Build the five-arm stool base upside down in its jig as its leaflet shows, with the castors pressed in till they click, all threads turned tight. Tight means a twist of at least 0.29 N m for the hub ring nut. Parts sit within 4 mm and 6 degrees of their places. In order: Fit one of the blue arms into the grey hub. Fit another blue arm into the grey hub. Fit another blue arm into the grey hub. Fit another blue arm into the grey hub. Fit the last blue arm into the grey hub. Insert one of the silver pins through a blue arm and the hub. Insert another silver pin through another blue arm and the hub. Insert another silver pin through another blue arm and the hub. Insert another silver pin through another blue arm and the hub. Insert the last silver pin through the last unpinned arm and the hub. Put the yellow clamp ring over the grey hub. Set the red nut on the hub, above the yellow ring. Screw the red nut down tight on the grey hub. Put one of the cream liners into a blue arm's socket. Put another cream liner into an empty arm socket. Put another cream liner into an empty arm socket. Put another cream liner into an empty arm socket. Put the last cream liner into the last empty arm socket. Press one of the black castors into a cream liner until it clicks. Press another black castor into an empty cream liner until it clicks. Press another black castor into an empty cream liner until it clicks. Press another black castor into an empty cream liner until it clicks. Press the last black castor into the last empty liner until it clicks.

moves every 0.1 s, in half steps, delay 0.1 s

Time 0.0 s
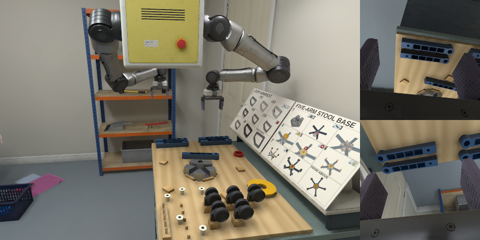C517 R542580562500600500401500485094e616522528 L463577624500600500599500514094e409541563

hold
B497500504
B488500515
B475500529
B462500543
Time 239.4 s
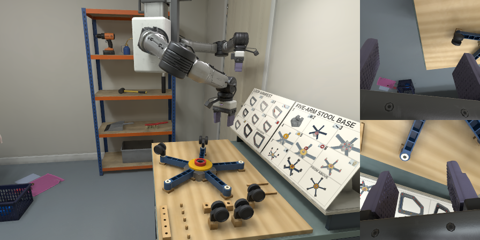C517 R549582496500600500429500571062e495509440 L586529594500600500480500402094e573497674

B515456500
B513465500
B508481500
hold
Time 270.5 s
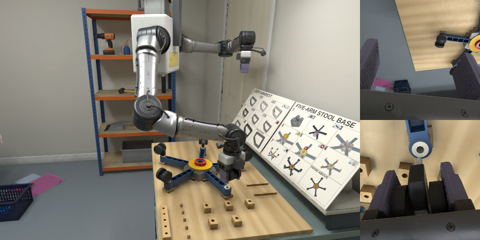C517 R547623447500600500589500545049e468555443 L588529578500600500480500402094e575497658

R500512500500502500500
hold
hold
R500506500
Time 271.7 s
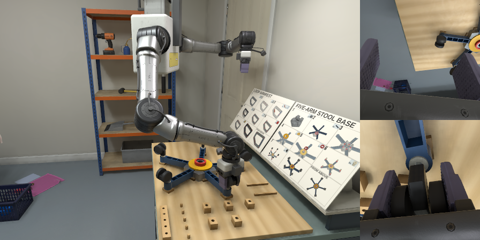C517 R547630447501600500590500544049e469558446 L588529578500600500480500402094e575497658

hold
hold
R500506500
R500514500
R500520500
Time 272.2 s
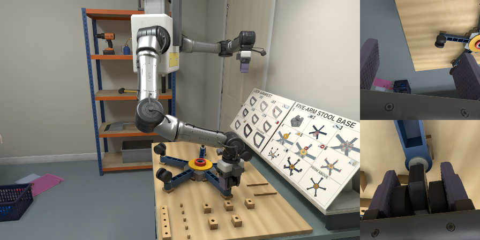C517 R547631447500600500590500544049e469558446 L588529578500600500480500402094e575497658

R500522500
R500522500
R499528498
hold
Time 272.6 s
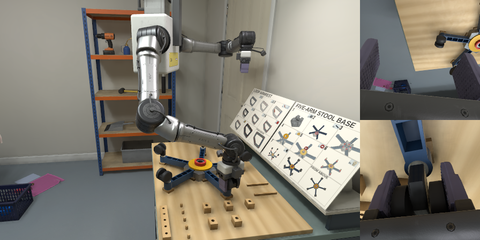C517 R547632447500600500590500544050e470559447 L588529578500600500480500402094e575497658

R499526498
R499510498
R499494498
R499492498
R500492500
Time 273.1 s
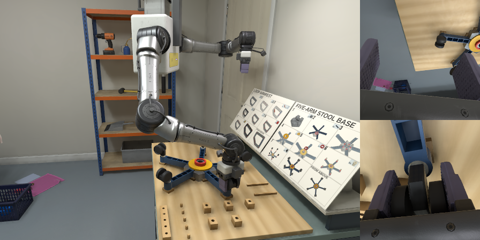C517 R547632447500600499590500544049e469559446 L588529578500600500480500402094e575497658

R500492500
hold
R500492500500500500513
hold
hold
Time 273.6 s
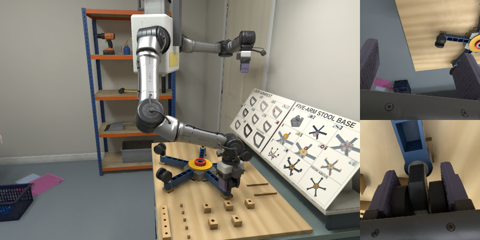C517 R547632447500600499590500544049e469559447 L588529578500600500480500402094e575497658

hold
hold
hold
R500498500
R500486500
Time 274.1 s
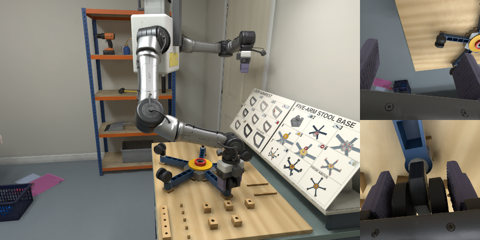C517 R547631447500600499590500544062e469558446 L588529578500600500480500402094e575497658

R500468500
R500438500
R501414504
R510408525
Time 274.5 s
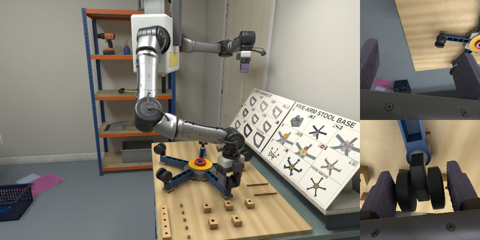C517 R547621447501600499590500544062e467554442 L588529578500600500480500402094e575497658

R519414553
R527424571
R532432580
R532442582501500502500
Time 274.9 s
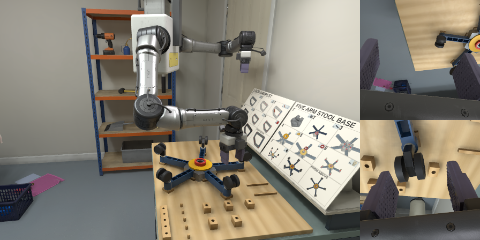C517 R551603459501600499590500544062e472554442 L588529578500600500480500402094e575497658

R529452579e549514522
R522468558
R515484536
R505496518
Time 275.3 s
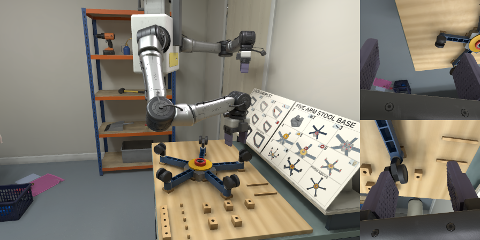C517 R557594473500600499590500544062e481557447 L588529578500600500480500402094e575497658

hold
hold
hold
hold
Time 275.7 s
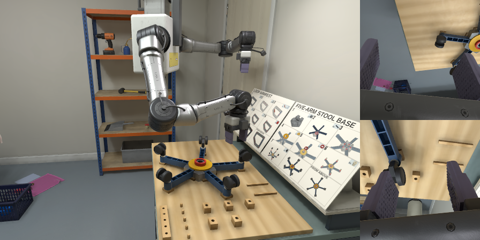C517 R557593475500600500590500544062e481557447 L588529578500600500480500402094e575497658

hold
hold
hold
hold
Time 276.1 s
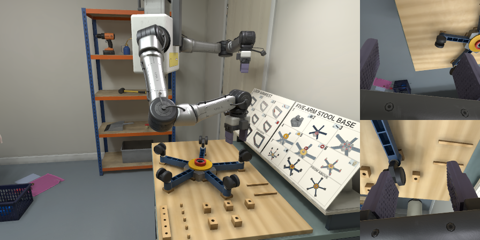C517 R557594475500600500590500544062e481557447 L588529578500600500480500402094e575497658

hold
hold
hold
hold
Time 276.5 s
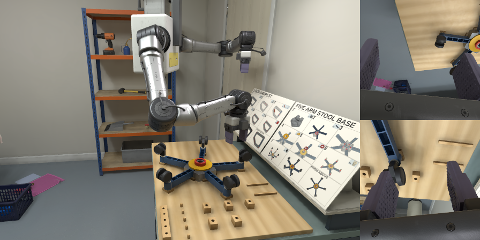C517 R557594475500600500590500544062e481557447 L588529578500600500480500402094e575497658

done
